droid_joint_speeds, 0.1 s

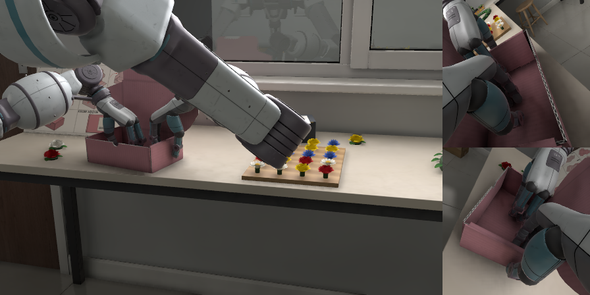R joints 74 30 -50 88 72 -70 -34, 752 -48 788, -1 -3 -100, 28 96 -3, 31, tips 22 33 153, 30 84 154, 6 87 154. L joints 66 23 -32 81 73 -87 -63, 752 96 772, 0 -3 -100, 3 100 -3, 17, tips 22 -42 151, 30 -78 154, 6 -80 154. Torso joints 433. Base. Camera -550 -611 1199, 92 28 -28, 29 -96 -2

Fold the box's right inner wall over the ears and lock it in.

[0.01, 0.00, -0.04, 0.00, -0.06, -0.03, 0.02, 0.89, 0.005, 0.016, -0.005, 0.000, -0.012, -0.005, 0.000, 0.000, 0.000, 0.00, 0.00, 0.00, 0.00, 0.00, 0.00, 0.00, 0.80, 0.000, 0.000, 0.000, 0.000, 0.000, 0.000, 0.000, 0.000, 0.000, 0.000, 0.000, 0.000, 0.00]
